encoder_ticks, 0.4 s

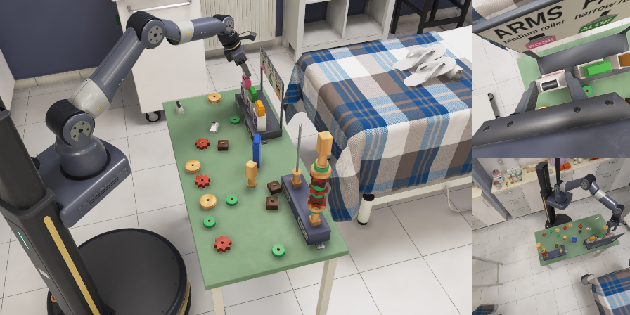R joints 12 66 38 -13 58 36, 751 -185 938, 28 -25 -93, -67 -74 0, 50. Torso joints 527. Base. Camera -528 -1029 1934, 59 42 -69, 55 -83 -4
2180,2802,2475,1900,2703,2455,50,527,0,0,2048

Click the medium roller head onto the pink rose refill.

2178,2822,2471,1892,2692,2461,40,527,0,0,2048
